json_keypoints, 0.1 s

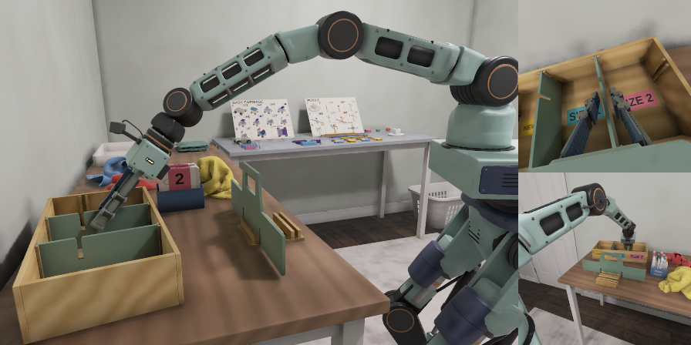R 840 244 71, 56 34 -76, 52 -85 1, 26. Base. Camera 424 890 328, 13 -96 -24, -99 -13 -2
{"arm": {"points": [773.0, 204.1, 162.0, 828.0, 264.1, 70.8, 852.0, 224.9, 71.1]}, "base": [0.0, 0.0, 0.000]}

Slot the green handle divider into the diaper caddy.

{"arm": {"points": [773.0, 204.1, 170.0, 828.0, 264.1, 78.8, 852.0, 224.9, 79.1]}}
